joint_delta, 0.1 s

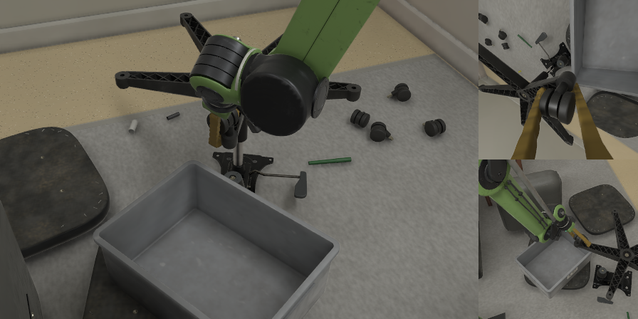R joints 53 74 158 -30 75 6, 427 -733 350, -24 -50 -83, 76 44 -48, 49. Torso joints 33. Camera 763 1 981, -34 -67 -66, -90 44 1

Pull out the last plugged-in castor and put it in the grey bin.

R500500500499500500489
